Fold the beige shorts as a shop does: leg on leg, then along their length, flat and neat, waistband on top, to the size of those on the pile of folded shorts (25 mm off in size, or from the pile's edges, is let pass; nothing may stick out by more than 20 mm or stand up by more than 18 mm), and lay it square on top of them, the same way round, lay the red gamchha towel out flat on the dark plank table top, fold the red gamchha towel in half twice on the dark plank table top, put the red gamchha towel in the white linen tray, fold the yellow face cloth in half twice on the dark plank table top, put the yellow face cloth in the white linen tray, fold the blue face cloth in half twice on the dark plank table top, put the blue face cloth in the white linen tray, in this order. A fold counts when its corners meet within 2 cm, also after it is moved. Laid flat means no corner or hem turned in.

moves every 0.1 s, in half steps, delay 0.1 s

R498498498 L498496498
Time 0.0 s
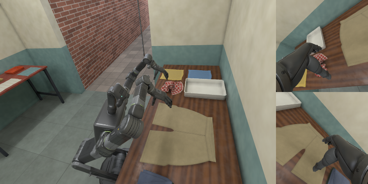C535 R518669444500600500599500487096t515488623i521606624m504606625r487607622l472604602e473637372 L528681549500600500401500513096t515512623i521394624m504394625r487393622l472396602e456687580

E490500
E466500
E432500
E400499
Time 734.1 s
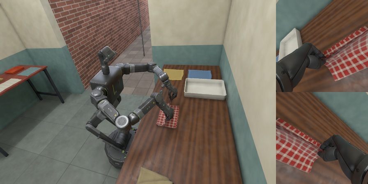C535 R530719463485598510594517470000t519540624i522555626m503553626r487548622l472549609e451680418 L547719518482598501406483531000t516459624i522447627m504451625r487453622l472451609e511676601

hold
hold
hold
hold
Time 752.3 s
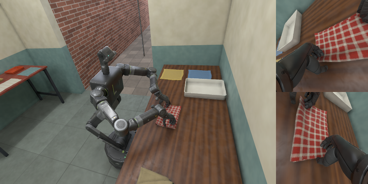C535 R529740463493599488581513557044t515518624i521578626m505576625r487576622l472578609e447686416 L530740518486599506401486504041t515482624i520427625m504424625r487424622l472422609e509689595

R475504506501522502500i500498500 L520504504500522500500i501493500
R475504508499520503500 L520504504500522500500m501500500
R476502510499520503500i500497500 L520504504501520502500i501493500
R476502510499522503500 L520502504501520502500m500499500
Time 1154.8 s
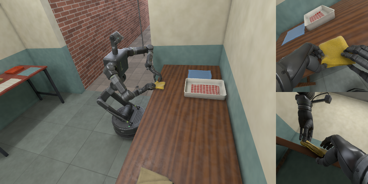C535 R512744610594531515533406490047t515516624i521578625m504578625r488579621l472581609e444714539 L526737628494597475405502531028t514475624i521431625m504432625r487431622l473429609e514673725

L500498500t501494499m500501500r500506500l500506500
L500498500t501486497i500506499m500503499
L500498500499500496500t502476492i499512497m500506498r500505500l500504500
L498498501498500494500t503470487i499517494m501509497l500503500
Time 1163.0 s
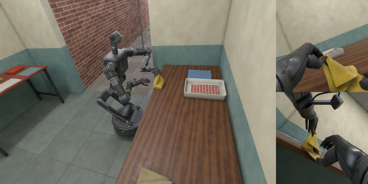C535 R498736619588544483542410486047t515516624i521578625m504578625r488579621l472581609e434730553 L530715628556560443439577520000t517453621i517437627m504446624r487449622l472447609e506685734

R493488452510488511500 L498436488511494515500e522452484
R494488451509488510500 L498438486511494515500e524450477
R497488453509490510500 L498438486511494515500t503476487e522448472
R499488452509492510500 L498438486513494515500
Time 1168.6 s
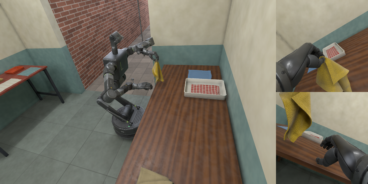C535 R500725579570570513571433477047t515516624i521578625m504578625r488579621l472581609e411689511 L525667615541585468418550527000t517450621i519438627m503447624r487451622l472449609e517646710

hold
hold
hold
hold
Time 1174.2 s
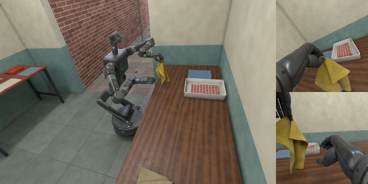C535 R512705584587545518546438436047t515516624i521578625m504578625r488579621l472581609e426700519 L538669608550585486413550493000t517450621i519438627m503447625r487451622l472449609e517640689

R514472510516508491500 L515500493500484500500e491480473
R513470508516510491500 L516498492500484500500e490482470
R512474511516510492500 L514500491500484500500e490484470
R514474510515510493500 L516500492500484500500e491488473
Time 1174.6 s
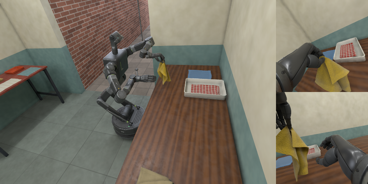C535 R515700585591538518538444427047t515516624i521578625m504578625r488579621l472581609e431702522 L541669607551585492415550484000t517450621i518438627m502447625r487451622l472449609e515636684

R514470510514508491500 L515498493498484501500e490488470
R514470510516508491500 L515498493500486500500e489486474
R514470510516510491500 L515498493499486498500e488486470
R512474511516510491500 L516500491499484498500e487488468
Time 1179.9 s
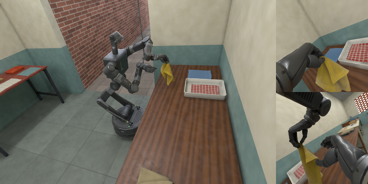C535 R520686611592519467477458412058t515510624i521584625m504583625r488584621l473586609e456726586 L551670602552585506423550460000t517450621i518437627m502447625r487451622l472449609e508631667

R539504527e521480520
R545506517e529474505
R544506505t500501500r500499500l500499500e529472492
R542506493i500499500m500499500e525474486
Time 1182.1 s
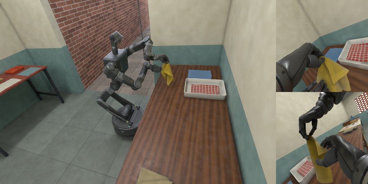C535 R538689613592519467477458412055t515512624i521582625m504582625r488582621l473584609e465717587 L551670602552585506423550460000t517450621i518437627m502447625r487451622l472449609e508631667

R496496493499500498500t500502500i500498500r500498500l500498500
R495496491t500504500i500495500m500495500r500496500l500496500
R495496491t500504500i500495500m500495500r500497500l500496500
R497496491i500495500m500495500r500495500l500495500e504496488
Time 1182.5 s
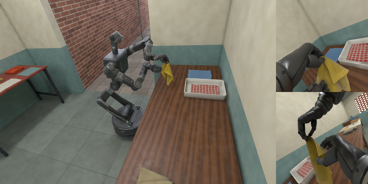C535 R537688612593518467476458412047t515517624i521578625m504578625r488577621l473579609e465717586 L551670602552585506423550460000t517450621i518437627m502447625r487451622l472449609e508631667

R497496492t500504500i500495500m500495500r500496500l500496500
R498496494t500501500i500499500m500499500r500496500l500496500
R497496497t501515497i500492499m500496499r500496500l500496500
Rt502528492i500486497m500493498r500496500l500496500
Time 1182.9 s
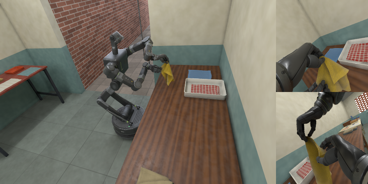C535 R537688610592518466476458412038t515521624i521573625m504574625r488572621l473573609e465717584 L551670602552585506423550460000t517450621i518437627m502447625r487451622l472449609e508631667

Rt502528491i500484496m500491498r500496500l500497500
Rt501516495m500492499r500495500l500495500
Rt500503500i500495499r500494500l500494500
Rt500501501i499495500m500497500r500495500l500495500
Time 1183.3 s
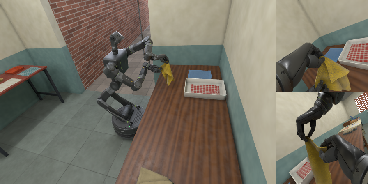C535 R537688610593518466476458412002t517545618i521561623m504564623r488566621l472568609e465717583 L551670602552585506423550460000t517450621i518437627m502447625r487451622l472449609e508631667

Rr500495500l500496500
Rt500503499i499493498m500497500l500496500
Rt501509497i500490497m500495500r500497500
Rt501512495i500488496m500495499r500498500l500497500
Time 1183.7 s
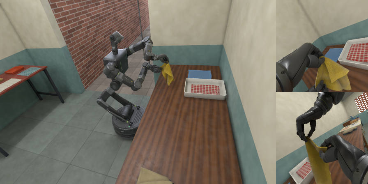C535 R537688610592518466476458413001t516544620i520560624m504561623r488560622l472562609e465717583 L551670602552585506423550460000t517450621i518437627m502447625r487451622l472449609e508631667

R500498500t502518492i500485495m500494498r500498500
Rt502519491i499484494m500494498r500497500l500498500
R499498503t502520490i499483494m500494498l500498500
R499498503i499482493m500493498r500497500l500497500
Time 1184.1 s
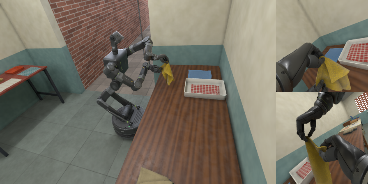C535 R537688610593518466476458412000t517546620i521560625m504558624r488557622l472559609e465717584 L551670602552585506423550460000t517450621i518437627m502447625r487451622l472449609e508631667

R499498503t502521489i499481493
Rm501493498r500498500l500498500
R499498503t502522488i498480492r500498500l500498500
Rm501493497
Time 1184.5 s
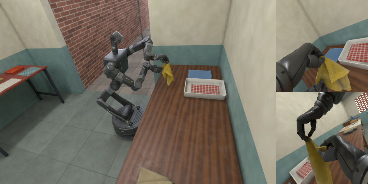C535 R538688611593518466476458413000t517545621i521559625m504556624r488554622l472556609e465717584 L551670602552585506423550460000t517450621i518437627m502447625r487451622l472449609e508631667

R498498501t502523488r500498500
Ri501480492l500499500
hold
Ri500479492m500492497
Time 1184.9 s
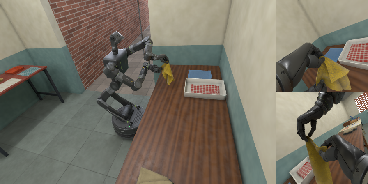C535 R538688611593518466476458413000t517546621i521560626m504556624r488552622l472555609e465717584 L551670602552585506423550460000t517450621i518437627m502447625r487451622l472449609e508631667

hold
Rt502524487l501499500
Ri501478491r500499500
Rm501493496
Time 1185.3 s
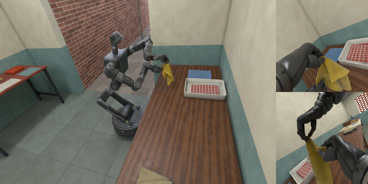C535 R538688611593518466476458412000t516545621i519559626m504555624r488552622l472554609e465717584 L551670602552585506423550460000t517450621i518437627m502447625r487451622l472449609e508631667

Rm501492496l500499500
hold
hold
hold
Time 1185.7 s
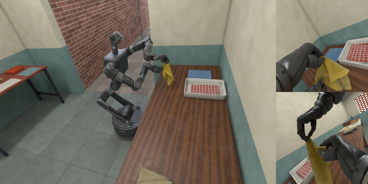C535 R538688611593518466476458413000t519546621i524558626m504553624r488551622l473553609e465717584 L551670602552585506423550460000t517450621i518437627m502447625r487451622l472449609e508631667

Rt501525487
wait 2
Rr500499500l500499500
Ri496478491 Lt502478488i501526490m502508496l500499500
Lt500490495i502519494m502503498r500497500l500496500
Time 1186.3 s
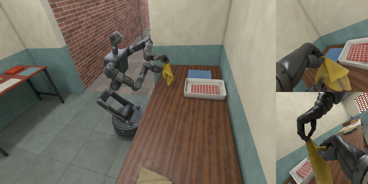C535 R538688611593518466476458413000t519546622i524559626m504553624r488551622l472552609e465717584 L551670602552585506423550460000t517450621i518437627m502447625r487451622l472449609e508631667

Rt501525486m501493497 Lt497506501i500510497m501498500r500493500l500494500
Lt495512503i497506498m500495501r500492500l500494500
Rr500499500 Lt494513503i498507497m500494501l500495500
Ri496477491 Lt494513503i498507497m500494502
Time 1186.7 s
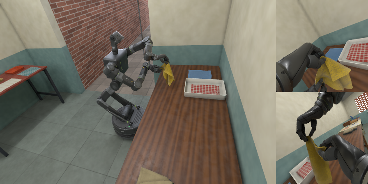C535 R538688611593518466476458413000t519546622i524559626m505553624r488550622l472552609e465717584 L551670602552585506423550460000t519454622i522438627m504448624r487445621l472444609e508631667

L498496501t495513502i499501498m500492501r500496500l500494500
Ri498477490m500493497 L498494501t497511501i499498499m501492501r500496500
Rt502526486i502476490l500499500 L498492501t500504500i500494501m500495500r500495500l500495500
L499492503t502501499i501492501m500496500r500494500l500495500
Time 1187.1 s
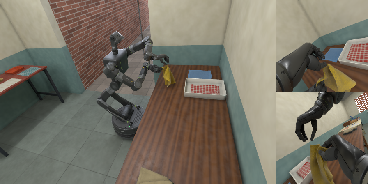C535 R538688611593518466476458413000t518546622i518559627m504552624r488549622l472552609e465717584 L551669602552585506423550460016t513471625i520442624m504438626r487440621l473437609e508631667

L499492503l500496500
Rr500499500 L499492503t501503499i500493500m500496499r500494500l500494500
R498496501 L497492505t501503500i500496500m500497500l500496500
L499492504t500505500i500495500m500495500r500495500l500495500
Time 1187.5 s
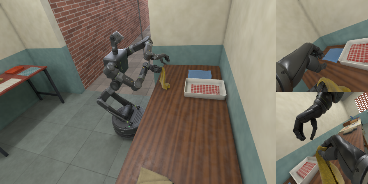C535 R538688611592518466476458413000t519547622i520559627m504552624r488549622l472551609e465717584 L551668602552585506423550460024t515473624i521434625m504433625r487433621l473432609e508631667

L500492506t500504500r500496500l500496500
R497496499 L500490506500502500500t500504500i500496500m500496500r500496500l500496500
R497496497498498501500 L499488511500506500500t500504500i500496500m500497500r500497500l500496500
R496496493497496503500e503494482 L501486515500512500500m500497500r500497500
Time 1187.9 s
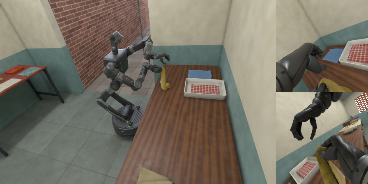C535 R538688611593518466476458412000t519547622i520559627m504552624r488548622l472551609e465717584 L552667603552585506423550461034t515478624i521429625m504428625r487428621l473426609e508630669

R495496491496494506500e504490473 L500486519500518500500t500503500i500497500m500497500r500497500l500497500
R494494489494494508500e505488471 L501484523500522500500
R494496489492492509500 L502486527500524500500t500503500i500498500m500498500r500498500l500498500
R494494487492492509500 L504486530500526500500
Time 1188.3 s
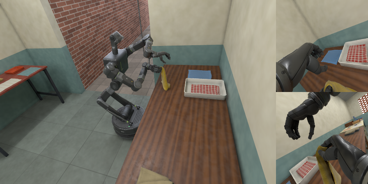C535 R537688609593520469481455413000t519547622i520559627m504552624r488548622l472551609e466715580 L552665606552585501419550469041t515481624i521425625m504425625r487424622l473422609e510628677

R494494487492492509500e489510478 L504488530500526500500i500498500m500498500r500498500l500498500
R494494487494492508500e484514482 L504488530500524500500i500499500r500499500
R494494487494490508500e482516483 L504492530500524500500t501502500i500498500m500498500r500498500
R493494485492490509500e483512480 L502494531500522500500i500499500m500499500r500499500
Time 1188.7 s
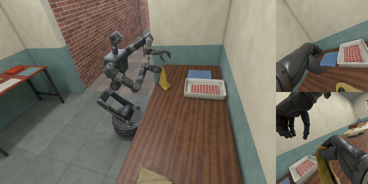C535 R536687607593525473489449415000t519547622i520559627m504552624r488548622l472551609e464716575 L553663612551585492415550484045t514483624i521423625m504422626r487422621l473420609e511627691

R493494485492490509500e483514480 L502500533500522500500i500499500m500499500r500499500l500499500
R495492485492490509500e485512480 L502500533498520501500t500501500i500499500
R496490482493490511500e486508477 L502504537498522501500t500501500m500499500r500499500l500498500
R496490480491490511500 L502504539496522499500i500499500
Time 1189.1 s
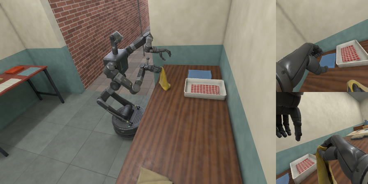C535 R536686605593529478498445417000t519547622i520559627m504552624r488548622l472551609e461719571 L554663618549585484413550497048t515485624i521422625m504421626r487421621l473419609e512628704

R494490481491488511500 L501506542496522499500t500502500i500499500m500499500r500498500
R494488481489488512500 L501508542494522502500t500501500i500499500e485522581
R496486480489488512500 L501506542494522502500t500501500i500499500m500499500l500499500
R496486480489488512500 L501508542494522500500
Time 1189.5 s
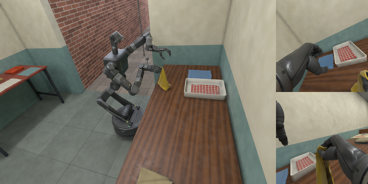C535 R535685601592536484509440421000t519547622i520559627m504552624r488548622l472551609e459719565 L555664626546585474413549508051t515486624i521420625m504420626r487419621l473418609e510633720

R496488480492486513500 L501510542494520500500t500501500i500499500m500499500r500499500
R496486480492486513500 L499510542492520501500
R495486485493490511500 L499508534494516502500
R495490491496494506500 L498504520
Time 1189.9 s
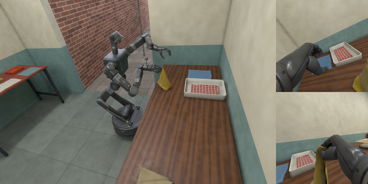C535 R535683598589543489522436426000t519547622i520559627m504552624r488548622l472551609e457717558 L555666634541584464415550518052t515487624i521420625m504419626r487418621l473417609e505639735

hold
L497498497
hold
hold
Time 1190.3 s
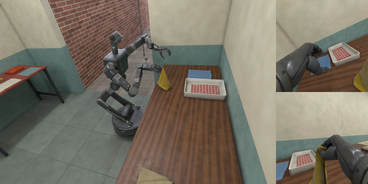C535 R534682597589546491526435428000t519547622i520559627m504552624r488548622l472551609e457716556 L555667636539584462416549521052t515487624i521419625m504419626r487418621l473417609e504641739

hold
hold
L496496495
hold
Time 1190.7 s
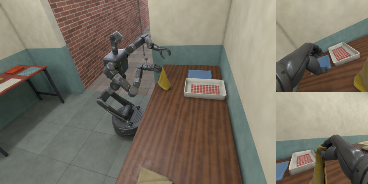C535 R534682597589546491526435428000t519547622i520559627m504552624r488548622l472551609e457716556 L555667636539584462415549521052t515487624i521419625m504419626r487418621l473417609e504641739

hold
hold
R497498499
R496496495497498503500 L496500508497504499500t500501500i500499500m500499500l500499500
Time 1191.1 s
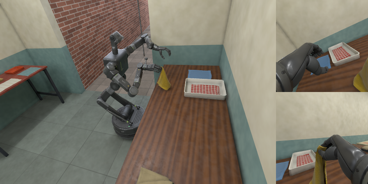C535 R534682597589546491526435428000t519547622i520559627m504552624r488548622l472551609e457716556 L555667636539584462415549521052t515487624i521419625m504419626r487418621l473417609e504641738

R496492489494494506500 L497506522494510500500
R496486482491490511500 L499512534492514501500r500499500
R496484482490488514500 L497514537492516501500
R495482485490486514500 L495514531492514501500t500501500i500499500m500499500
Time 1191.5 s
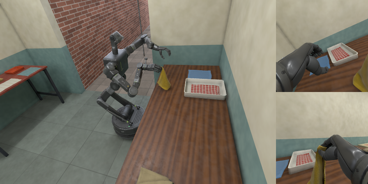C535 R534682595587549492531434431000t519547622i520559627m504552624r488548622l472551609e457714554 L555668639537582457417550524054t515488624i521419625m504418626r487418621l473416609e501645744

R495482485491486511500 L494514527492512503500
R496482487491488511500e501474470 L494516525492510503500
R496480487491488511500 L494516525492510501500
R494478489491488511500 L494520525490510501500t500501500i500499500r500499500l500499500
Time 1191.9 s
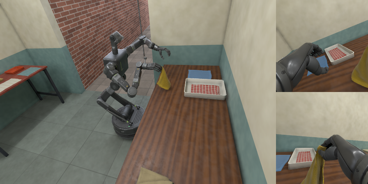C535 R534679593583556496543433439000t519547622i520559627m504551624r488548622l472551609e456710548 L555672645532580449418550528055t515488624i521418625m504418625r487418621l473416609e495650752

R494478489492488513500 L492522526490510501500
R496476489490488514500 L492524526489510499500
R496474487489488512500 L491526524487510500500
R494472489491488511500 L491528524488510502500m500499500
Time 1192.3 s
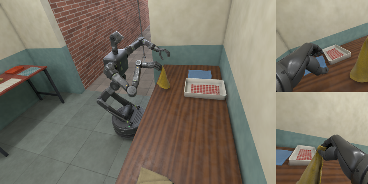C535 R533675591577563499553434447000t519547622i520559627m504551624r488548622l472551609e457705543 L553676650528576442420552530056t515489624i521417625m504418625r487417621l473415609e489655758

R494470489491488511500 L490528522486510502500
R496470489490486514500 L490530522485508501500
R496470489490486514500 L489532523485508501500
R494470489491488511500 L488534521485506501500t500501500i500499500r500499500l500499500
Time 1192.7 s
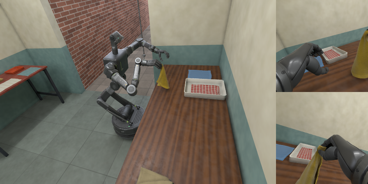C535 R533670589572569501563435457000t519547622i520559627m504551624r488548622l472551609e458699540 L552682655523571433422554530057t515489624i521417625m504417625r487417621l473415609e484660763

R495468491491488511500 L487534519486506502500
R496470493491488511500 L488532515486506502500
R498474494494490508500e507468489 L491524511488504502500
R498480494496494506500 L490522509492502501500
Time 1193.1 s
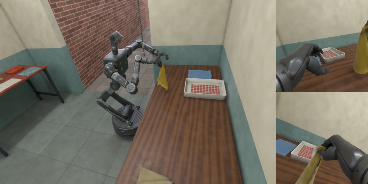C535 R532665588566575502572439467000t519547622i520559627m504551624r488548622l472551609e459693537 L550689658520564426422556528058t515490624i521416625m504417625r487416621l473414609e479665766

R498482494496494506500 L492518507492502501500
R496482495496494506500 L491518505492502501500
R496482495496494506500 L491518505492502503500
R497486497496496506500 L494514506494502502500
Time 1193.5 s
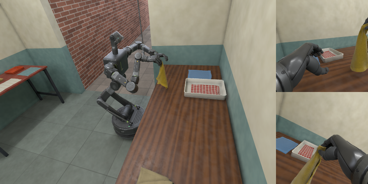C535 R532661587562578503576441472000t519547622i520559627m504551624r488548622l472551609e460689535 L548693660518560422422558526058t515490624i521416625m504417625r487416621l473414609e476670767

L495508504
hold
hold
hold
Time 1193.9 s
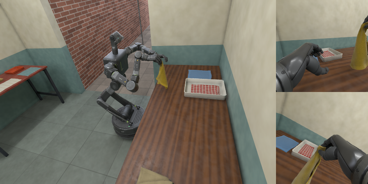C535 R532660587560580502578442475000t519547622i520559627m504551624r488548622l472551609e461687535 L548695661517558420422557525058t515490624i521416625m504417625r487416621l473414609e475674767

hold
hold
hold
hold
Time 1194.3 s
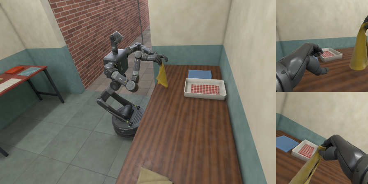C535 R532660587560580502578442475000t519547622i520559627m504551624r488548622l472551609e461687535 L548695661517558420422557525058t515490624i521416625m504417625r487416621l473414609e475674767

hold
hold
hold
R497498497
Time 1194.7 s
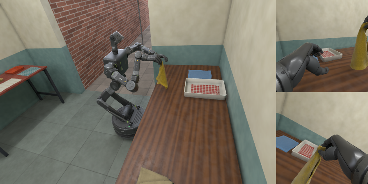C535 R532660587560580502578442475000t519547622i520559627m504551624r488548622l472551609e461687535 L548695661517558420422557525058t515490624i521416625m504417625r487416621l473414609e475674767

hold
R499498496
hold
R497498497
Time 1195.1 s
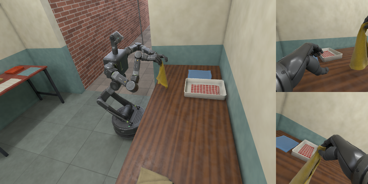C535 R532660587560580502578442475000t519547622i520559627m504551624r488548622l472551609e461687535 L548695661517558420422557525058t515490624i521416625m504417625r487416621l473414609e475674767

hold
hold
hold
hold
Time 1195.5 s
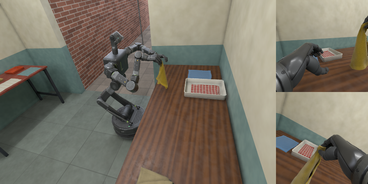C535 R532660587560580502578442475000t519547622i520559627m504551624r488548622l472551609e461687535 L548695661517558420422557525058t515490624i521416625m504417625r487416621l473414609e475674767

hold
hold
hold
hold
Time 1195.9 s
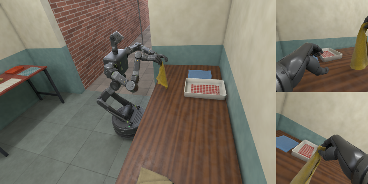C535 R532660587560580502578442475000t519547622i520559627m504551624r488548622l472551609e461687535 L548695661517558420422557525058t515490624i521416625m504417625r487416621l473414609e475674767

hold
hold
hold
hold
